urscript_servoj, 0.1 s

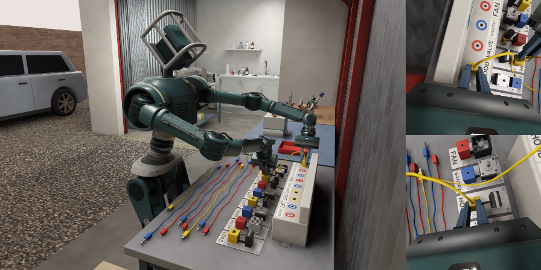R joints 70 4 -93 73 86 -48 -25, 451 162 57, 0 56 -83, 100 1 0, 14. L joints 81 34 -97 41 129 -74 -91, 610 249 106, 1 -56 -83, -100 -1 -1, 14. Torso joints 471. Base. Camera 695 -1114 603, -39 88 -28, 91 41 1
servoj([1.2150, 0.0646, -1.6236, 1.2780, 1.4928, -0.8414, -0.4368]) # right
rq_move(223) # right
servoj([1.4054, 0.5855, -1.6864, 0.7171, 2.2506, -1.2851, -1.5934]) # left
rq_move(223) # left
set_torso([0.471])
set_base([0.000, 0.000, 0.0000])

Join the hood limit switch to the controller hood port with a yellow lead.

servoj([1.2178, 0.0651, -1.6218, 1.2799, 1.4946, -0.8440, -0.4357]) # right
rq_move(188) # right
servoj([1.4060, 0.5852, -1.6853, 0.7123, 2.2512, -1.2894, -1.5961]) # left
rq_move(188) # left
set_torso([0.472])
set_base([0.000, 0.000, 0.0001])
